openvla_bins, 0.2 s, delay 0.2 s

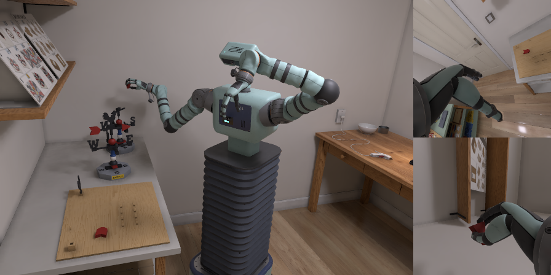R -495 -330 2029, -95 6 30, -28 -53 -80, 23, tips 13 23 104, 18 57 105, 3 61 105. L 87 -92 1154, -4 94 35, 63 -25 74, 81, tips 13 10 103, 18 -89 104, 3 -90 105. Base. Camera 807, 4 -94 -34

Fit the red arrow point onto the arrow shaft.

122 161 137 122 126 145 25 128 128 128 128 128 128 128 128 128 128 128 128 128 128 128 255 128 128 128 128 128 128 128 128 128 128 128 128
